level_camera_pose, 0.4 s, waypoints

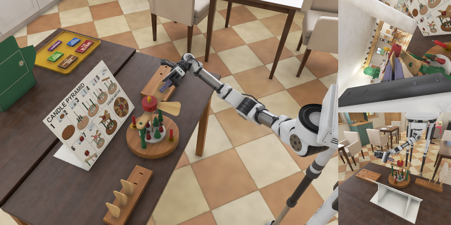R -32 903 965, -54 4 -84, -47 82 34, 3. Base. Camera 1146, 0 73 68, 100 0 0
R492726491446504416453582534003 B500500500

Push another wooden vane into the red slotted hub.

R497727489428500431460582542000
